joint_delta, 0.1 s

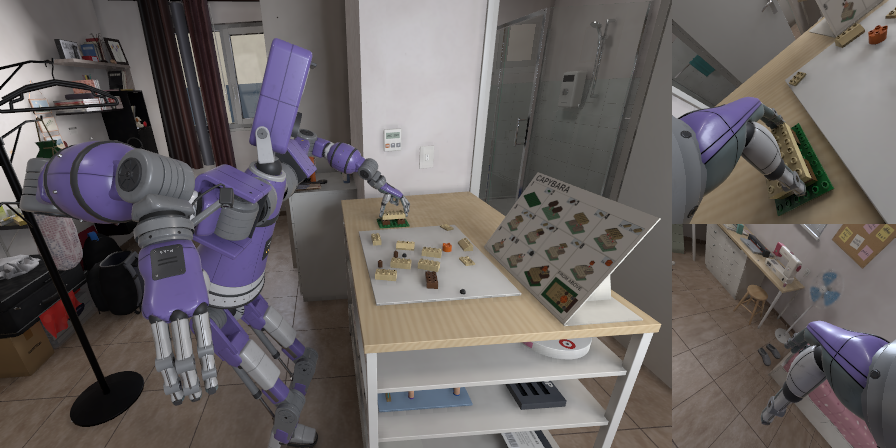R joints 87 142 -52 121 -88 68 -132, 209 -572 266, 0 0 -100, 54 -84 1, 96, tips 15 -12 123, 21 106 124, 4 106 125, -13 107 122. L joints 59 105 -54 114 69 -35 40, 415 479 52, 0 0 -100, -98 -20 0, 90, tips 15 7 124, 23 -98 126, 6 -98 125, -11 -43 55. Torso joints 435. Base. Camera 448 -852 553, -20 91 -38, 98 19 -6

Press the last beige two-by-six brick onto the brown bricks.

Rt500500500 L498499496497498505500486t502451499i499522502m500523498r500500500 B500500500
